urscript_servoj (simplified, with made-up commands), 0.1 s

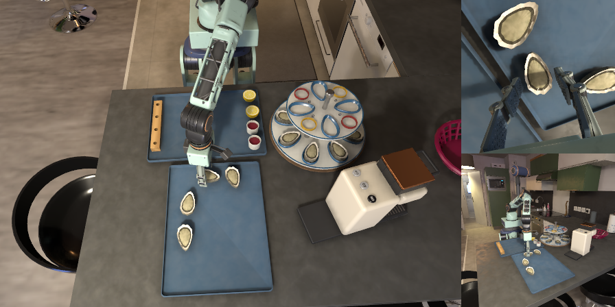R joints -15 60 -36 72 36 59 -104, 643 -56 40, 0 0 -100, 98 -21 0, 61. Torso joints 446. Base. Camera 1168 11 973, -54 2 -84, 5 100 -1
servoj([-0.2536, 1.0483, -0.6237, 1.2550, 0.6328, 1.0306, -1.8091])
rq_move(143)
set_torso([0.446])
set_base([0.000, 0.000, 0.0000])

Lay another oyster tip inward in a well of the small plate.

servoj([-0.2522, 1.0513, -0.6211, 1.2552, 0.6339, 1.0261, -1.8101])
